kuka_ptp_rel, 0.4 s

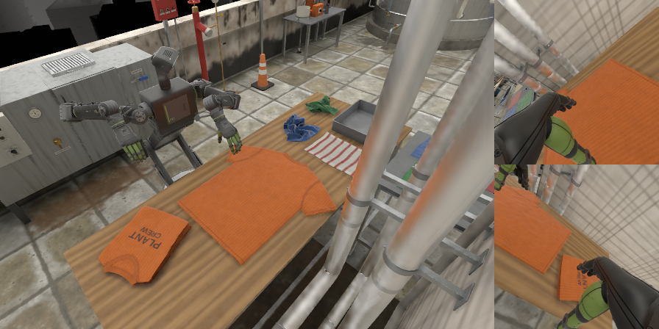R joints 20 115 8 116 108 -71 28, 372 -378 308, 0 0 -100, 100 0 0, 96, tips 15 -12 123, 21 106 124, 4 106 125, -13 107 122, -28 104 102. L joints 95 3 -61 67 50 -98 53, 592 -24 263, 0 0 -100, -100 0 0, 96, tips 15 12 123, 21 -106 124, 4 -106 125, -13 -107 122, -28 -104 102. Torso joints 327. Base. Camera 1443 -634 1113, -55 48 -68, 68 73 -4

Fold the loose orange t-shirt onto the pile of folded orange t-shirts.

R: PTP_REL {A1 -0.25, A2 0.17, A3 0.20, A4 0.04, A5 0.06, A6 0.11, A7 0.12}
L: PTP_REL {A1 -0.05, A2 0.12, A3 0.04, A4 0.05, A5 0.02, A6 0.04, A7 -0.06}
SET_base({forward -37.2, left -69.8, turn_left 1.38})
